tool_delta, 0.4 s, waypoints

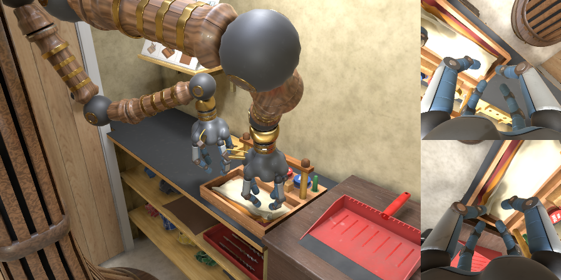R 130 631 839, 4 99 10, 87 -9 49, 37, tips 0 -27 179, 45 0 179, 0 29 179, -32 0 179. L -13 612 1006, 10 100 2, -85 9 -52, 35, tips 0 27 179, 45 0 179, 0 -27 179, -45 0 179. Base. Camera 1531, -2 46 89, 100 5 0

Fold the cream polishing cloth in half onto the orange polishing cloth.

R470498441492502499501t500500500i500500500m500500500r500500500 L379517463513496502501t500500500i500500500m500500500r500500500 B500500500
